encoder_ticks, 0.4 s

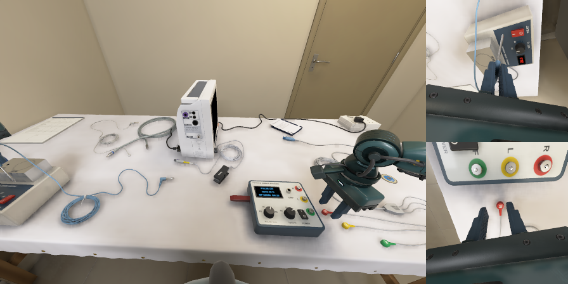R joints 114 72 -118 122 -87 82 -53, 370 -314 41, -1 0 -100, 98 18 -1, 33. L joints 86 93 -64 104 -106 103 -115, 368 566 182, 19 33 -93, -86 52 1, 8. Torso joints 231. Base. Camera 118 4 427, 82 4 -57, 5 -100 0
3340,2870,704,3434,1060,2981,1444,33,3028,3108,1318,3237,844,3220,738,8,231,0,0,2048

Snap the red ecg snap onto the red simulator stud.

3317,2873,726,3434,1053,2985,1445,33,3059,3201,1230,3272,646,2904,581,0,233,0,0,2048
